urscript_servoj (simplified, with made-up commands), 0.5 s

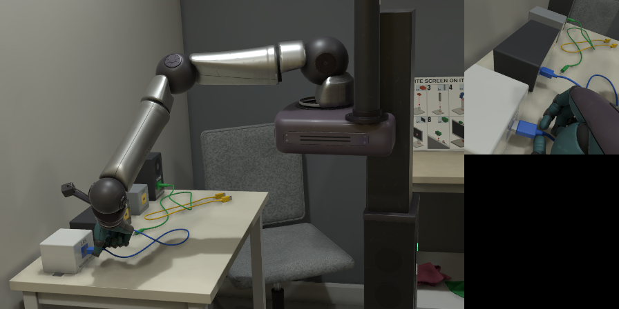R joints -16 92 47 66 79 -84 1, 559 260 33, 37 4 -93, 10 -99 0, 3, tips 18 33 107, 18 59 108, 6 43 74, -10 40 66, -22 40 59. Torso joints 843. Base. Camera -227 1430 615, 34 -91 -25, -94 -33 -5
servoj([-0.2879, 1.6081, 0.8196, 1.1595, 1.3858, -1.4585, 0.0134])
rq_move(248)
set_thumb([0.018, 0.033, 0.107])
set_index([0.018, 0.059, 0.108])
set_middle([0.006, 0.043, 0.074])
set_ring([-0.010, 0.040, 0.066])
set_little([-0.022, 0.040, 0.059])
set_torso([0.843])
set_base([0.000, 0.000, 0.0000])

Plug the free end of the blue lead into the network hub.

rq_move(255)
set_thumb([0.018, 0.045, 0.101])
set_index([0.021, 0.043, 0.101])
set_middle([0.006, 0.043, 0.072])
set_ring([-0.010, 0.040, 0.063])
set_little([-0.021, 0.040, 0.057])
set_base([0.000, 0.000, -0.0007])
